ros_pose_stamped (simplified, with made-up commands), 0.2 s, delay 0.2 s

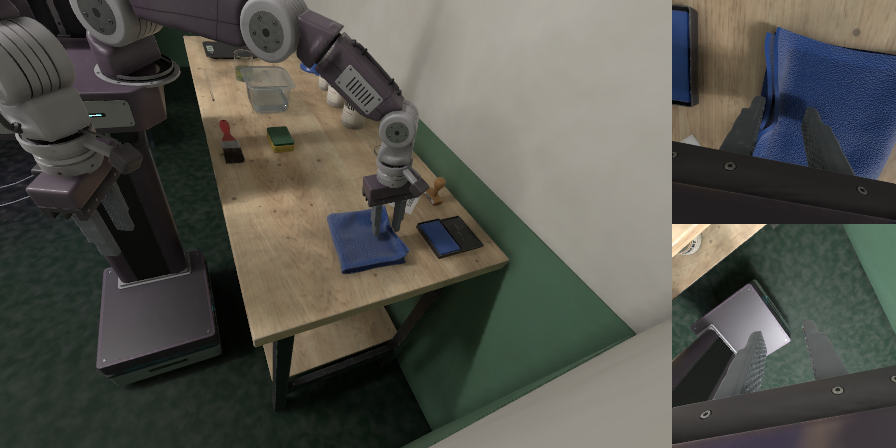R 381 126 153, 0 0 -100, 93 -36 0, 40. L 401 640 50, 11 14 -98, -11 -98 -15, 40. Camera 781 271 574, -58 36 -73, 37 92 15
right_pose: {position: {x: 0.3808, y: 0.1257, z: 0.1530}, orientation: {x: -0.824, y: -0.567, z: 0.000, w: 0.001}}
right_gripper: {position: 0.0399}
left_pose: {position: {x: 0.4013, y: 0.6395, z: 0.0497}, orientation: {x: -0.994, y: 0.059, z: -0.049, w: 0.074}}
left_gripper: {position: 0.0400}

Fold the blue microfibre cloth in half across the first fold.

right_pose: {position: {x: 0.3809, y: 0.1256, z: 0.1530}, orientation: {x: -0.824, y: -0.567, z: 0.000, w: 0.001}}
left_pose: {position: {x: 0.3811, y: 0.6431, z: 0.0819}, orientation: {x: -0.996, y: 0.059, z: -0.037, w: 0.060}}
